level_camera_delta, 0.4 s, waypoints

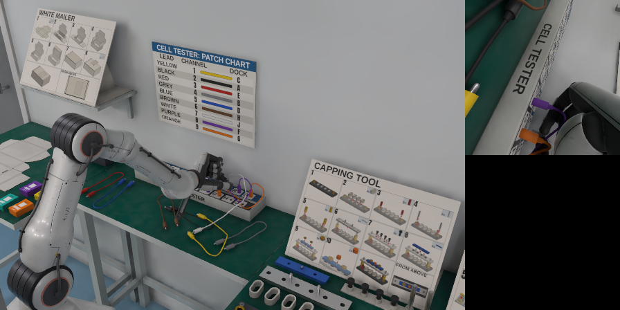R -19 910 1433, 84 40 37, -40 0 92, 0, tips 24 52 154, 26 79 156, 9 64 89, -14 61 80, -31 59 72. Base. Camera 983, 0 49 87, 100 1 0

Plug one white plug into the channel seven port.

R507501507t502510496i502490495m500500500r500500500l501499500
